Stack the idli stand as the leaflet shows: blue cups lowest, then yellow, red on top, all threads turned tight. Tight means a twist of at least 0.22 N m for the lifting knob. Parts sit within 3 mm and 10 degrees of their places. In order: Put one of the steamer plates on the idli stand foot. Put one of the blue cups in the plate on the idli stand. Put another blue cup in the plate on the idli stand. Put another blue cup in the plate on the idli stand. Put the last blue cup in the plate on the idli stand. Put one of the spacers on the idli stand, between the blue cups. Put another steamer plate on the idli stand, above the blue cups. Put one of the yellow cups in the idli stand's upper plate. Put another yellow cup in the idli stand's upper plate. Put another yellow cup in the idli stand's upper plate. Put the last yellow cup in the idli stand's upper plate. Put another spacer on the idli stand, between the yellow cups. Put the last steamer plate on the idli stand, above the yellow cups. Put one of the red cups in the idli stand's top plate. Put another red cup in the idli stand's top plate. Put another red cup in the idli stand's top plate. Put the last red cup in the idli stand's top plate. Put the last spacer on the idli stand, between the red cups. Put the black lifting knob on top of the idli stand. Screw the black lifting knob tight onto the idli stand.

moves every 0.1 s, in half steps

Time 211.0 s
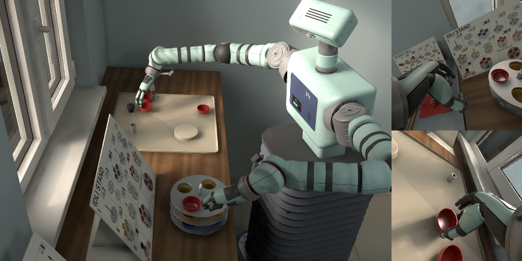C536 R457756659500600500438500422065t513500604i518579605m503578605e541701677 L525710458489594533596502528027t513487591i513434592m506463563e625658438

R501528499
R503522500t500505500i500494500m500495500
R503510500
Rt500505500
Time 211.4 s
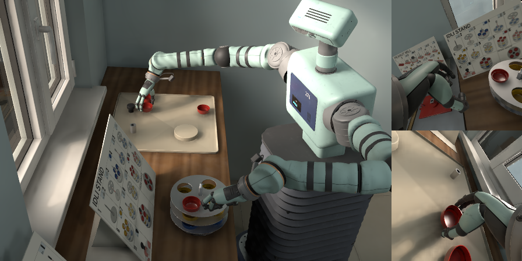C536 R457761659500600500438500422059t513503604i518575605m503575605e540704675 L525710458489594533596502528027t513487591i513434592m506463563e625658438

Rt500505500i500494500m500495500
Rt500501500i500499500m500499500
Rt500505500i500496500m500498500
R503494500t500510500i500494500m500497500
R503490500t501515499i500490500m500496499
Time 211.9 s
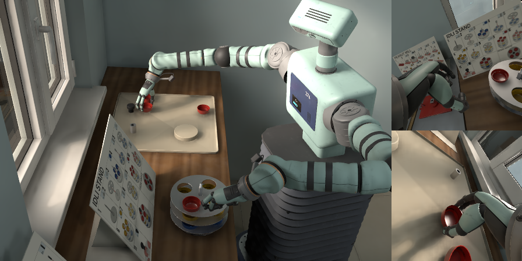C536 R457761659500600500438500422051t513508604i518571605m503572605e541704675 L525710458489594533596502528027t513487591i513434592m506463563e625658438

R503476497m500496499
R506456494t501514498i499490499m500494499
R513440479499494501500i499490499
R524434453499484501500
